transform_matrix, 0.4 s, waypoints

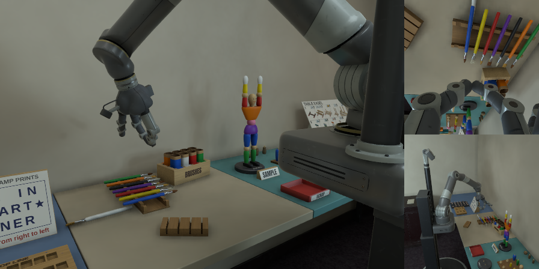R 521 343 216, 18 -36 -92, 96 25 8, 0, tips 0 -11 176, 30 117 163, 0 9 178, -30 120 162. Base. Camera -312 593 403, 87 -45 -20, -46 -89 0
matrix: -0.202 0.964 0.176 0.521 0.898 0.253 -0.361 0.343 -0.392 0.085 -0.916 0.216; gripper: 0.000; thumb: 0.000 -0.011 0.176; index: 0.030 0.117 0.163; middle: 0.000 0.009 0.178; ring: -0.030 0.120 0.162
base: 0.000 0.000 0.000

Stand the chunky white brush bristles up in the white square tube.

gripper: 0.061; thumb: 0.000 -0.052 0.184; index: 0.030 0.122 0.160; middle: 0.000 0.051 0.185; ring: -0.030 0.123 0.159
